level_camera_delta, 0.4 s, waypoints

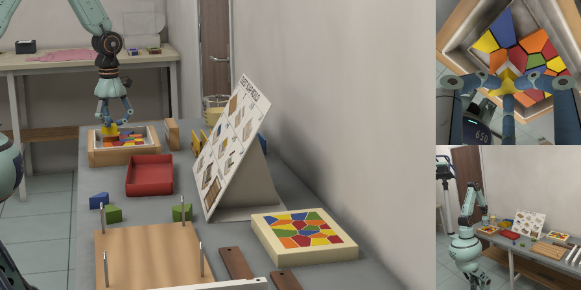R -336 500 2117, -1 100 1, 48 2 -88, 22, tips 0 -19 132, 15 9 133, -17 11 133. Base. Camera 586, -1 26 97, 100 3 0

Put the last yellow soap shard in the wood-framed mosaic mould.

R500504500500501500485t500503499i497499498m507496496
